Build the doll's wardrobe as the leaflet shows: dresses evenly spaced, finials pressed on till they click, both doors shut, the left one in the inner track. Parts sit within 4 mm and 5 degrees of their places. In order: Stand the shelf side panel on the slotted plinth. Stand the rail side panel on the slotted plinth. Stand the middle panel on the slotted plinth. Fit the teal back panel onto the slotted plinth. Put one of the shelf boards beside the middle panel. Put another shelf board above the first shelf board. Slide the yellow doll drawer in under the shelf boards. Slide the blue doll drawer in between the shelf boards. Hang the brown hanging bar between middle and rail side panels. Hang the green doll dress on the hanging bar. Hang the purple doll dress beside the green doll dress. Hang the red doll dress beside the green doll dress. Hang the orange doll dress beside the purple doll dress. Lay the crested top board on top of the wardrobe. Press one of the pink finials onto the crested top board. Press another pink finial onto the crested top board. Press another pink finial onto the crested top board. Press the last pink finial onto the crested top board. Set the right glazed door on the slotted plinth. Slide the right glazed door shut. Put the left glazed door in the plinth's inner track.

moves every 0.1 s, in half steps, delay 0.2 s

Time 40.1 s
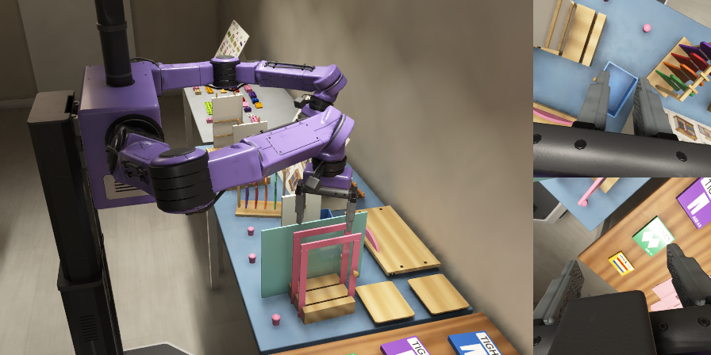C529 R534657480500600500597500474094e470599426 L530669588466592481452500588029e471623636

hold
hold
L502500499500500500500
hold
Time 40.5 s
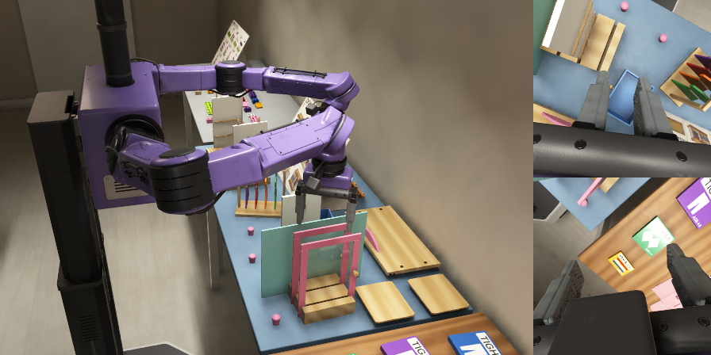C529 R534657480500600500597500474094e470599426 L534669579464591479450500587029e476622622

hold
hold
B499500499
B495500489
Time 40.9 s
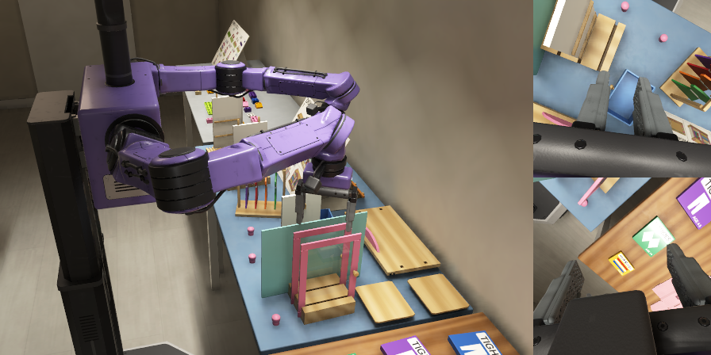C529 R534657480500600500597500474094e470599426 L535669579463591479450500587029e476622621

B486500472
L497498497 B477501453
R490498491 B471501442
L490494491 B471502441
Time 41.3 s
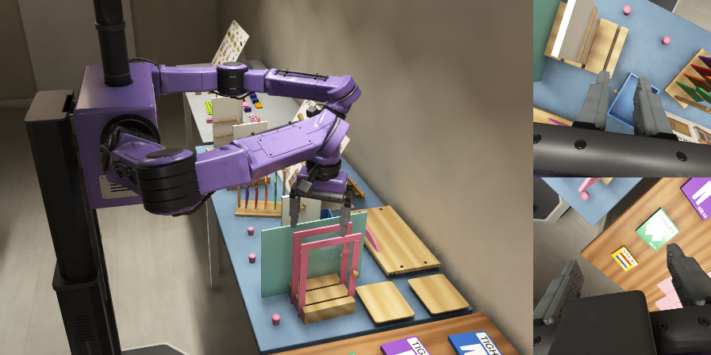C529 R528657475499600500595501469094e464599423 L534670573462590481454500589029e476622618

B476501451
B484501469
R510500509 L510506509498500501500
R512502511 L510506511
